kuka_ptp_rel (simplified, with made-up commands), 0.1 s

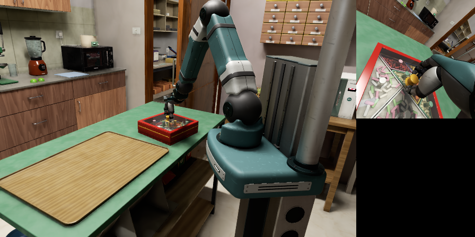R joints 73 31 120 -13 3, 235 -514 88, 6 -7 -100, 25 -97 9, 34, tips 16 23 124, 21 74 126, 4 70 125. Torso joints 621. Base. Camera 354 680 519, -13 -93 -34, -99 12 4

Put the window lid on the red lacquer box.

PTP_REL {A1 0.00, A2 -0.29, A3 0.02, A4 0.27, A5 0.00}
GRIP(42.0)
SET_thumb({thumb_x 0.0, thumb_y 1.0, thumb_z 0.1})
SET_index({index_x 0.0, index_y -1.3, index_z 0.2})
